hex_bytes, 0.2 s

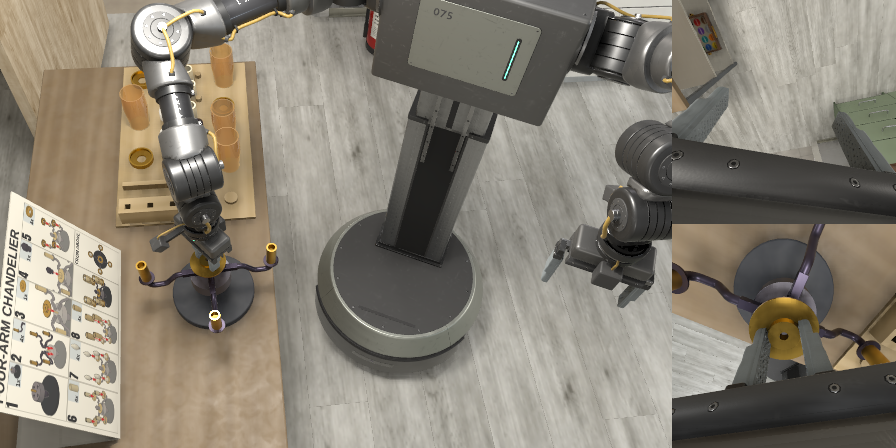R -180 1212 665, 0 100 0, -73 0 69, 31. L 448 925 479, 0 100 0, 94 0 -34, 110. Base. Camera 1369, 5 85 53, 100 -6 0

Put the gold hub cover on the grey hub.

7FD7F7819800800800D0E800800800800800800000800800800
